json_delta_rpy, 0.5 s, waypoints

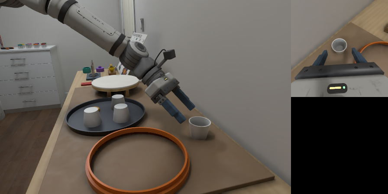R 875 4 82, 67 -33 -67, -44 -90 0, 81. Camera 787 -482 316, -5 93 -36, 100 4 -3

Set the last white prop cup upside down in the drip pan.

{"arm": {"position": {"x": 38.2, "y": -19.5, "z": -49.2}, "rotation": {"roll": -0.1, "pitch": 0.1, "yaw": -0.1}, "grip": 0.60}}
